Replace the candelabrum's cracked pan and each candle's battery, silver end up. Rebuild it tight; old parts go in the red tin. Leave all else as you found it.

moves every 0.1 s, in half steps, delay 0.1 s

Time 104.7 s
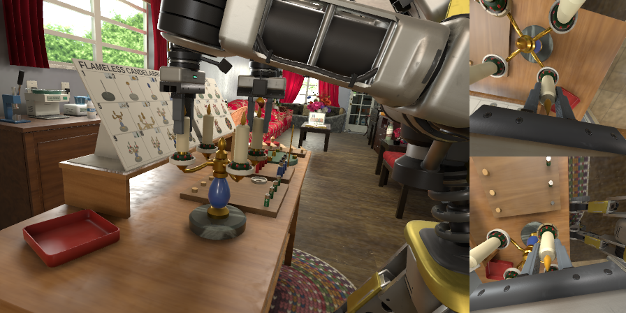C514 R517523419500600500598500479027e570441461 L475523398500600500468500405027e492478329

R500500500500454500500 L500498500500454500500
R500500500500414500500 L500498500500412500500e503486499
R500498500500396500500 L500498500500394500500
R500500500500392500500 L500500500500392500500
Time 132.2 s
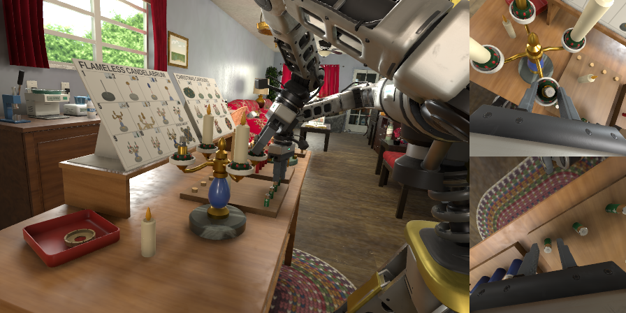C514 R546574482500600500441500419036e613496496 L516535419450587502503500600039e515457360

hold
hold
hold
L500492500
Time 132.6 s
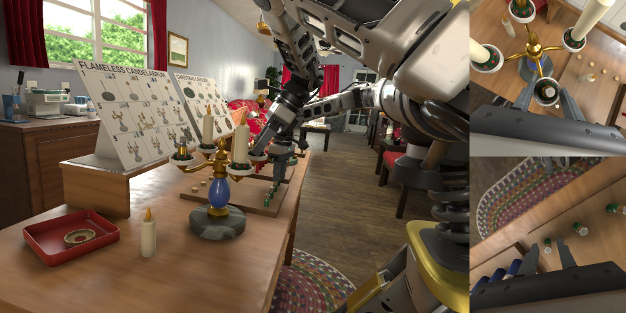C514 R546574482500600500441500419036e613496496 L516535420451587502503500600050e514457360

L500480500
L500470500
L499468502
L498476499
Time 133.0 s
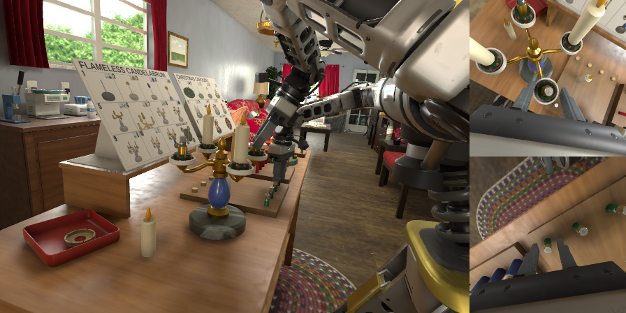C514 R546574482500600500441500419036e613496496 L516530420451587502503499600050e515456358

L498488499
hold
hold
R500500500500500500464 L502500501499500502460
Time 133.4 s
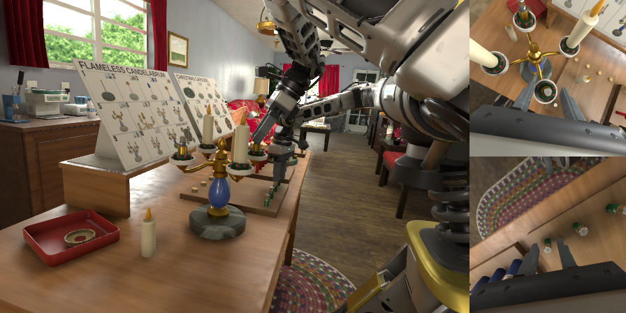C514 R546574482500600500441500419036e613496496 L516528419451587502503500600050e515454357

L502500501499500502460
L500500500500500500464
hold
hold
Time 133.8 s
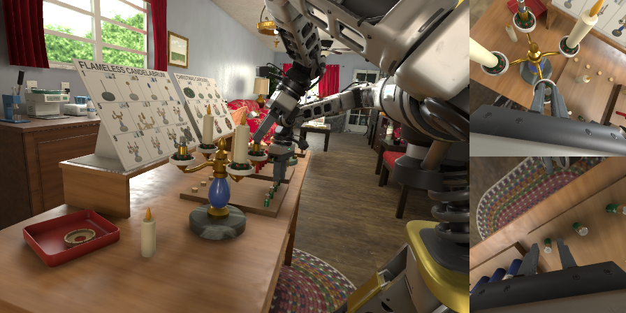C514 R546574482500600500441500419036e613496496 L516528420450587502503500600013e515454358

hold
hold
hold
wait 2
R500486500 L500486500
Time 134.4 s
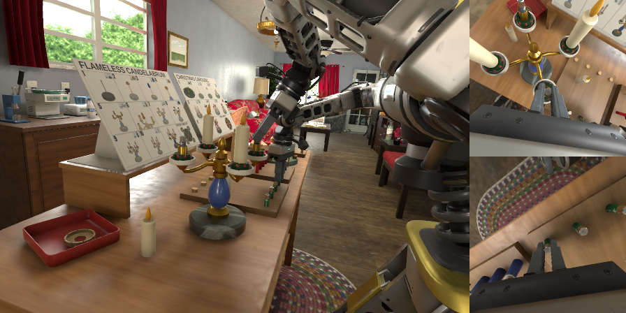C514 R546574482500600500441500419013e613496496 L516528420450587502503500600013e515454358

R500466500 L500470500
R500444500 L500450500
R498430496 L498436499
R492424482 L491432495
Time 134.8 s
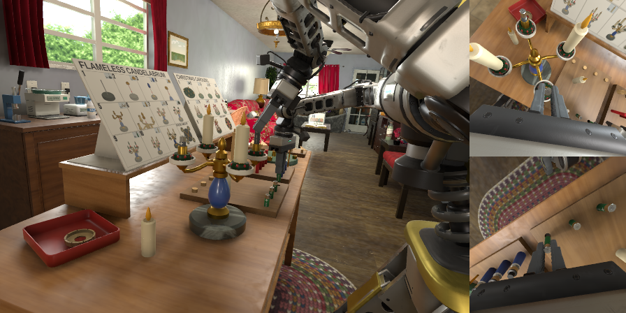C514 R546564482500600500441500419013e615495496 L516520420450587502503500600013e516452356

R485422463 L479438488
R475420448 L449458472
R471418439 L422476458
R471416436e446468501 L409486450
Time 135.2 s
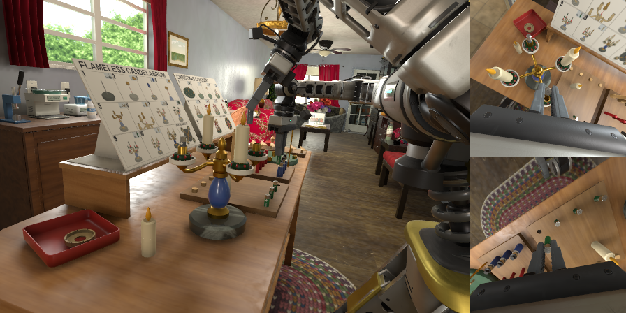C514 R542547473500600500441500419013e611492496 L508508415450587502503500600013e514448348

R472416434 L410488449
R469420430 L411486450e475504436
R467426427 L410488451e480506439
R464438420 L409496450e480512444
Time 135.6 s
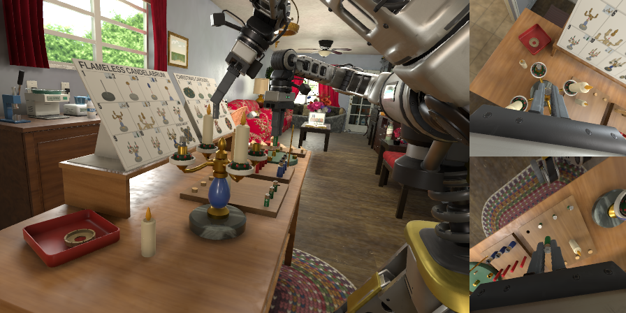C514 R536530460500600501441500419013e598485495 L491506405451587502503500600013e507449334

R459450413 L410506449
R456464406 L413522451
R456480402e413464455 L415538454
R457490404 L422552458
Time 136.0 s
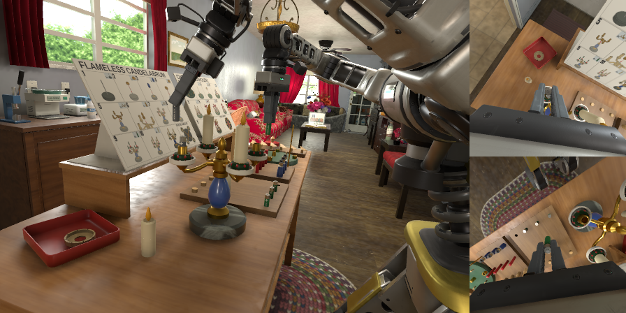C514 R526518438501600501441501419013e578476489 L468509393451587502503500600013e502453322

R462496412 L430564461
R472500434 L437572465
R481502458 L439576466
R491500480 L441576467
